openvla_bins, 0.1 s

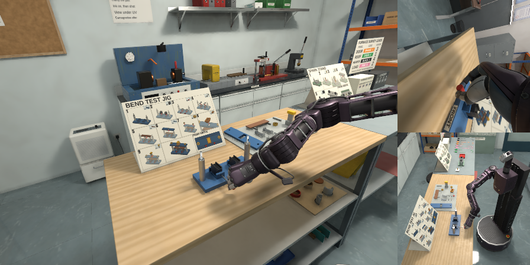R 114 177 628, -21 54 81, -89 24 -40, 4, tips 13 27 104, 14 51 105, 6 38 52, -8 35 47, -18 34 43. Base. Camera 472, -6 -90 -43

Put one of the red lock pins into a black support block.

127 127 129 128 128 128 0 128 128 128 128 128 128 128 128 128 128 128 128 128 128 128 128 128 128
